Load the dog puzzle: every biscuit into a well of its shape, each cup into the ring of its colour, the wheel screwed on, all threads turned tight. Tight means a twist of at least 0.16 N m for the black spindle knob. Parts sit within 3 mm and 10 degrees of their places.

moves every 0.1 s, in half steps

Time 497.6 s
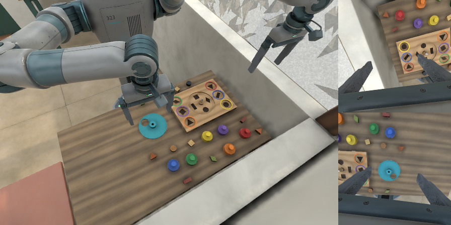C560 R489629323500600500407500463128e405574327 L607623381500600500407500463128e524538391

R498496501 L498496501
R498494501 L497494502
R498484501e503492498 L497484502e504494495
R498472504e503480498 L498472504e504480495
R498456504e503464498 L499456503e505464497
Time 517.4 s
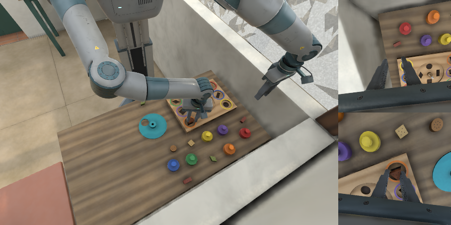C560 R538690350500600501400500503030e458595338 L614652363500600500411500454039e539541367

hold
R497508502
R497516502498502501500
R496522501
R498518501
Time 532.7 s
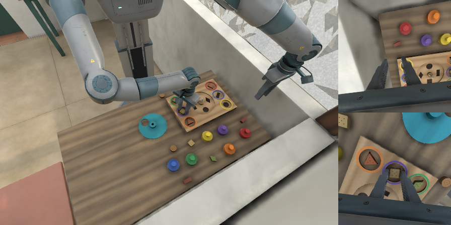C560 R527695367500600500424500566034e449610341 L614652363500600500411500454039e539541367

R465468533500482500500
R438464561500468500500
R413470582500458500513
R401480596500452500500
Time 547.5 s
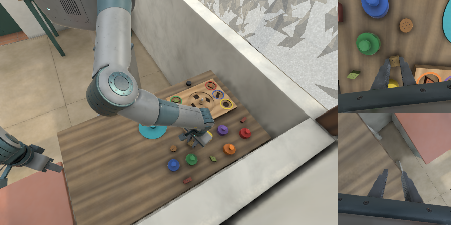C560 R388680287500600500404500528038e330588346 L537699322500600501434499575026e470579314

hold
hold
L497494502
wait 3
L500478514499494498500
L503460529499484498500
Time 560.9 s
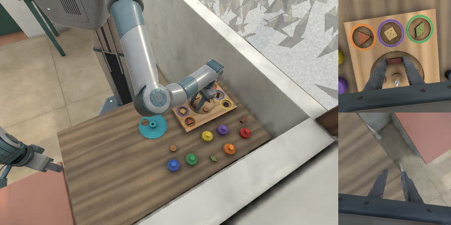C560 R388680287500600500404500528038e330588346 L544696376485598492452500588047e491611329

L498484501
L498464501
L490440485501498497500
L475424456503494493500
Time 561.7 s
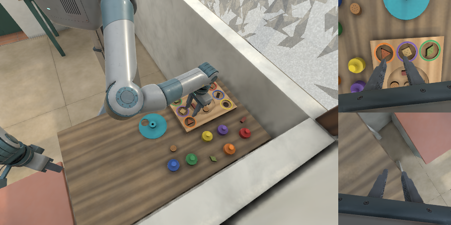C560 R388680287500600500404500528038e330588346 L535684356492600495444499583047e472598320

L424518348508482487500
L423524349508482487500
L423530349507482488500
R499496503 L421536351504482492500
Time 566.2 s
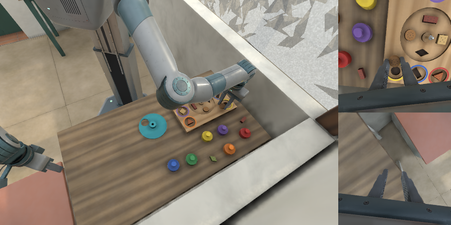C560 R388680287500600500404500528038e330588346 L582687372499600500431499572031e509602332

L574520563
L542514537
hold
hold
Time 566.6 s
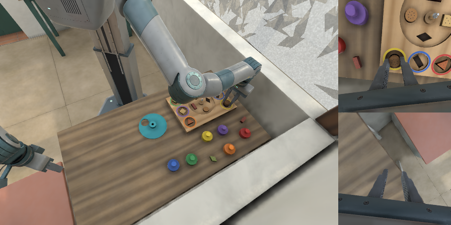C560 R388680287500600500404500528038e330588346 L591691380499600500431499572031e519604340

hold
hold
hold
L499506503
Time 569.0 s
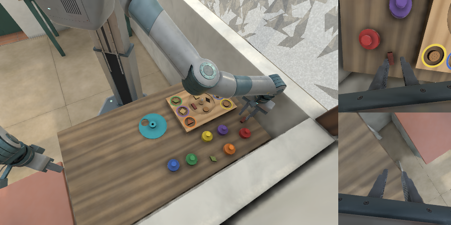C560 R389680287500600500404500528038e330588346 L612694358499600501429499570033e530601347

L513506484
L502500496
hold
hold
hold
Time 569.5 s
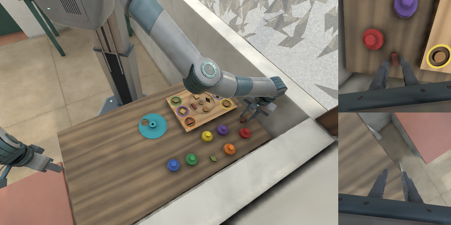C560 R388680287500600500404500528038e330588346 L613694357500600501428500570033e532602348

L499512503
L498524501497502499500
L498528501
L499518503
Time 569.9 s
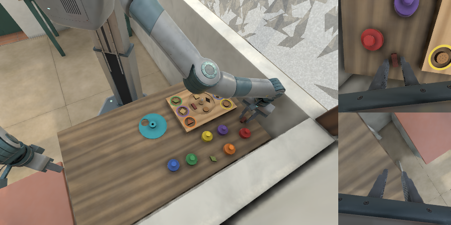C560 R388680287500600500404500528038e330588346 L613698357500600500429500570033e532603350

hold
hold
hold
L497496502500500500481
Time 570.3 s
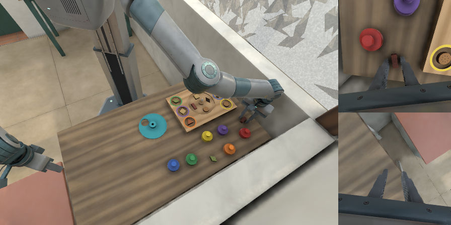C560 R388680287500600500404500528038e330588346 L613699357500600499429501570033e532604350

hold
hold
L498496501500500500497
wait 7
L489480512500496500500
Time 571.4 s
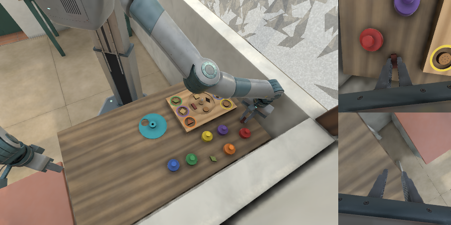C560 R388680287500600500404500528038e330588346 L613699357500600500429500570015e532604350

L477462527500492500500
L452446561500482500500e462488458
L427438595500474500500
L407440623500466500500
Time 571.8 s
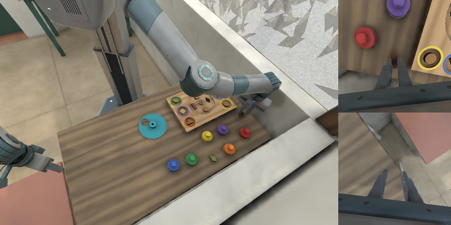C560 R388680287500600500404500528038e330588346 L609694362500600499425500566015e528602345

L397450637500462500500
L391468643501460502500
L391488643501460502500
L409508619502466503500
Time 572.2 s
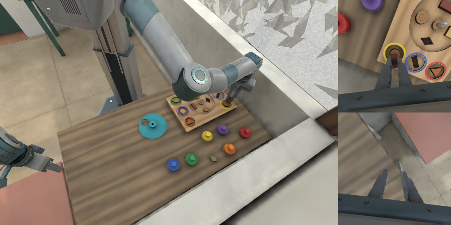C560 R388680287500600500404500528038e330588346 L591687385501600499412502547015e522600340

L432522589502476503500
L459520554501486502500
L479512526501492502500e494518506
Le494512502
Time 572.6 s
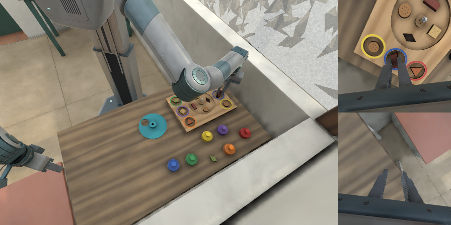C560 R388680287500600500404500528038e330588346 L582690396501600499407501537015e522602341

hold
hold
hold
L498506504
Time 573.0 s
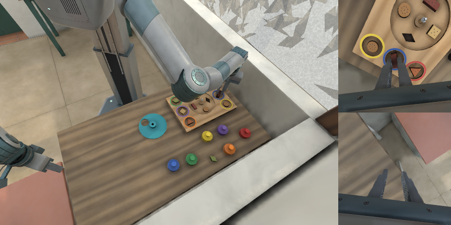C560 R388680287500600500404500528038e330588346 L582691396500600500407500537015e522603341

L499516506
L498522504
L499520503
L499514503
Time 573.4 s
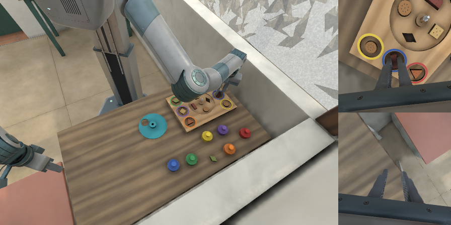C560 R388680287500600500404500528038e330588346 L582694396500600500407500537015e522604342

L499508503
L499504503
hold
hold
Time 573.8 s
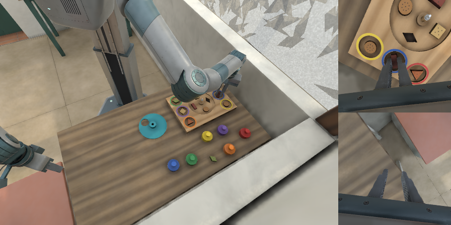C560 R388680287500600500404500528038e330588346 L582695397500600500407500537015e522605342

hold
L498496501500500500508
hold
L498494501
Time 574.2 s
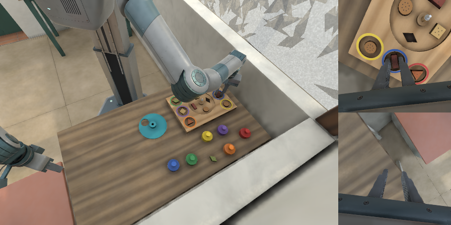C560 R388680287500600500404500528038e330588346 L582695396500600500407500537023e522605342

L496480493500498500500
L493464478500492500500
L485454438500484500500
L477454397500474500514
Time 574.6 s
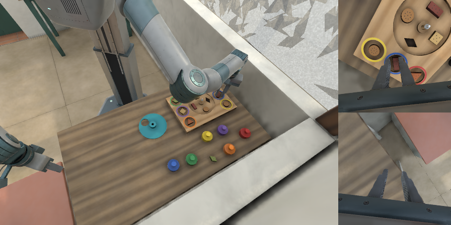C560 R388680287500600500404500528038e330588346 L581691391500600500405500532023e520602339

L469462364500468500500
L465470348500466500500
L464480343499464498500
L465486340499464498500e415458446
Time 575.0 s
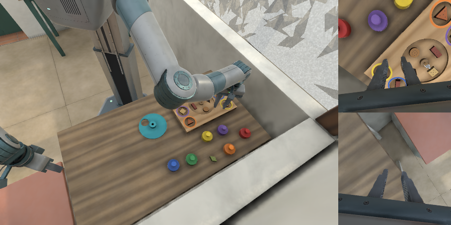C560 R388680287500600500404500528038e330588346 L577687370500600500401500516037e509593328

L463490342499464498500e418462454
L463494342500464500500e424470462
L463498342498464501500
L465502340500464500500
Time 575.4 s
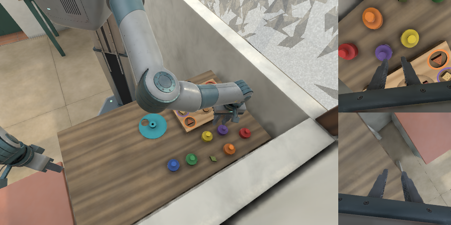C560 R388680287500600500404500528038e330588346 L571687344500600501400500496037e496587321

L465506340499464498500
L463510342499464498500
L463516344497464499500
L466522352497466499500
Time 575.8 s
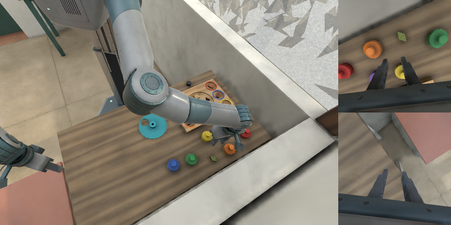C560 R388680287500600500404500528038e330588346 L566689319500600501403500476037e489585318

L471530382497470499500
L481532419497478499500
L488522457
L495510482
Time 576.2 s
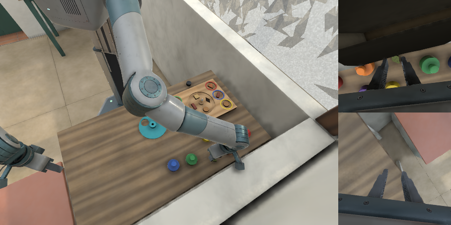C560 R388680287500600500404500528038e330588346 L563694302500600500407500463037e488588319

hold
L498496501500498500500
hold
hold
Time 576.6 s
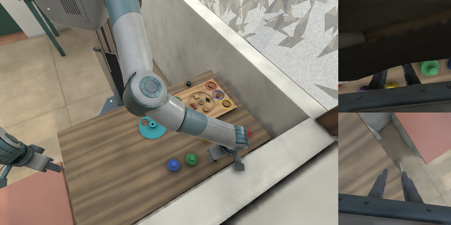C560 R388680287500600500404500528038e330588346 L562695302500600500407500462037e488588319

hold
hold
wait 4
L498510504500504500500
L496524505500508500500
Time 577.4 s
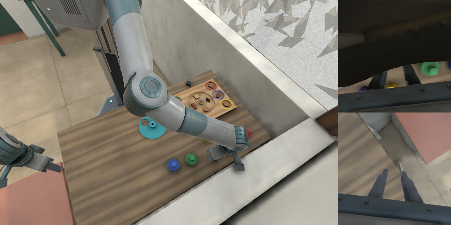C560 R388680287500600500404500528038e330588346 L562695302500600500407500462037e488589319

L496526505500508500500
L498518504
hold
hold
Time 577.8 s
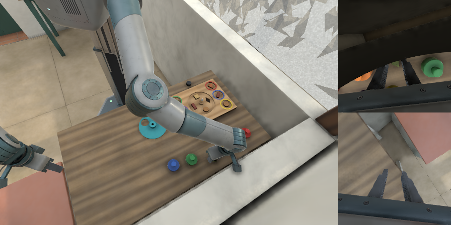C560 R388680287500600500404500528038e330588346 L562699302500600501406500466037e489591320

hold
L497496502497500499481
hold
hold
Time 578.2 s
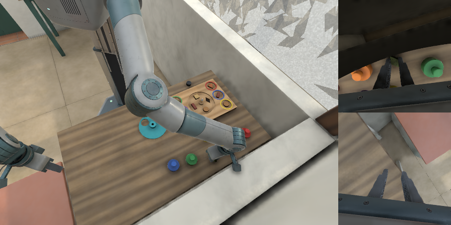C560 R388680287500600500404500528038e330588346 L562699302500600500406500466021e489591320

L499496503500500500500
hold
L499496503500500500497
hold
hold
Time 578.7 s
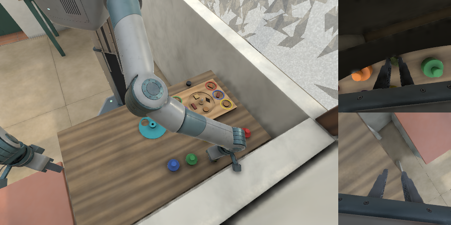C560 R388680287500600500404500528038e330588346 L562699302500600500406500466020e489591320

L499478513500502500500
L499458527500504500500
L500434565500510500500
L503422604500514500500
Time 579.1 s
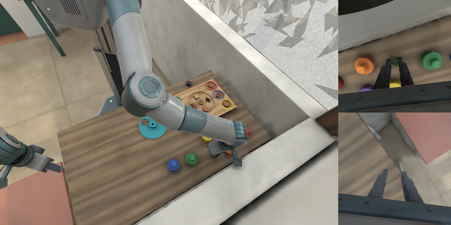C560 R388680287500600500404500528038e330588346 L562693307500600500405500469020e487588319

L505426639500516500500
L505440658500518500500
L505458668502518499500
L505470672502518499500
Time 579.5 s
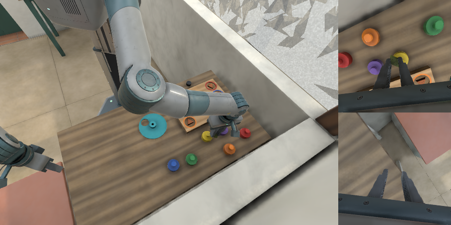C560 R388680287500600500404500528038e330588346 L563684331501600499402500478020e487581317

L504482674503518501500e536522514
L506490674503518501500
L506500674501518502500
L506508674500518500500
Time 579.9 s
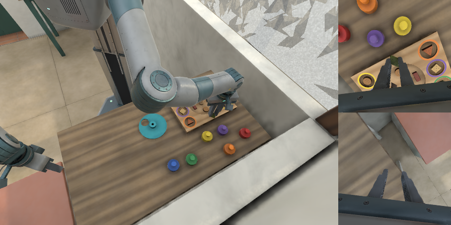C560 R388680287500600500404500528038e330588346 L565683359500600499401500488020e494584320

L505520672500518500500
L506528663502518499500
L504532632503516501500
L502530595
